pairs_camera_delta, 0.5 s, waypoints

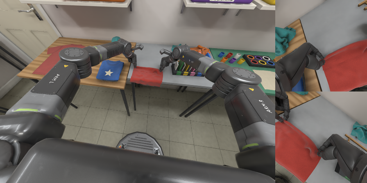R 187 -177 739, -23 68 70, -6 -73 69, 0, tips 15 38 125, 17 51 126, 6 45 63, -10 43 56, -22 42 51. L -19 -211 764, 18 72 67, -14 69 -71, 0, tips 16 -39 123, 17 -54 124, 7 -45 63, -10 -43 56, -22 -42 51. Base. Head 8 54. Camera 556, -1 -53 -85

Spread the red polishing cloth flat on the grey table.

R: position x=+1 y=-7 z=+2 rotation rx=+1.9 ry=+0.0 rz=+0.0 thumb thumb_x=+2 thumb_y=+19 thumb_z=-7 index index_x=+3 index_y=-18 index_z=-7 middle middle_x=+0 middle_y=+0 middle_z=+0 ring ring_x=+0 ring_y=+0 ring_z=+0 little little_x=+0 little_y=+0 little_z=+0 | L: position x=+0 y=-5 z=+1 rotation rx=+1.4 ry=+0.0 rz=+0.0 thumb thumb_x=+0 thumb_y=-11 thumb_z=-4 index index_x=+1 index_y=+10 index_z=-4 middle middle_x=+0 middle_y=+0 middle_z=+1 ring ring_x=+0 ring_y=+1 ring_z=+1 little little_x=+0 little_y=+0 little_z=+0 | base forward=+0 left=+0 turn_left=+0.0 | head pan=+0.0 tilt=-0.1
